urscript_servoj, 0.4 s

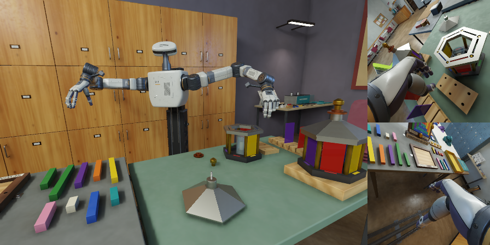R joints 94 57 -80 104 69 -77 47, 601 -271 283, 0 0 -100, 100 0 0, 96, tips 15 -12 123, 21 106 124, 4 106 125, -13 107 122, -28 104 102. L joints 63 124 -83 94 128 -38 -36, 288 695 194, 6 1 -100, -99 -15 -6, 23, tips 15 -28 124, 24 -66 126, 7 -66 125, -10 -40 66, -22 -39 59. Torso joints 649. Base. Camera 1306 611 368, -91 -35 -21, -35 93 -4
servoj([1.6454, 1.0007, -1.4031, 1.8084, 1.1963, -1.3377, 0.8266]) # right
rq_move(0) # right
set_thumb([0.015, -0.012, 0.123]) # right
set_index([0.021, 0.106, 0.124]) # right
set_middle([0.004, 0.106, 0.125]) # right
set_ring([-0.013, 0.107, 0.122]) # right
set_little([-0.028, 0.104, 0.102]) # right
servoj([1.1022, 2.1631, -1.4543, 1.6462, 2.2286, -0.6549, -0.6328]) # left
rq_move(195) # left
set_thumb([0.015, -0.028, 0.124]) # left
set_index([0.024, -0.066, 0.126]) # left
set_middle([0.007, -0.066, 0.125]) # left
set_ring([-0.010, -0.040, 0.066]) # left
set_little([-0.022, -0.039, 0.059]) # left
set_torso([0.649])
set_base([0.000, 0.000, 0.0000])

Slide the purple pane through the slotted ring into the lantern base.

servoj([1.0442, 2.1290, -1.4891, 1.4087, 2.2265, -0.6395, -0.4862]) # left
rq_move(194) # left
set_thumb([0.015, -0.027, 0.125]) # left
set_middle([0.007, -0.066, 0.126]) # left
set_little([-0.021, -0.039, 0.059]) # left
